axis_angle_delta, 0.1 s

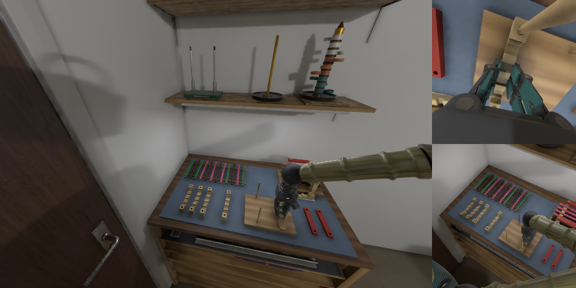R 550 -374 55, 0 0 -100, 30 95 -1, 22. Base. Camera 140 -11 694, 86 -9 -51, -11 -99 0

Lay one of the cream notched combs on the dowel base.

position: 0.0 -0.1 -0.5; rotation: 0.32 -0.93 -0.18 0.2; gripper: 1.8
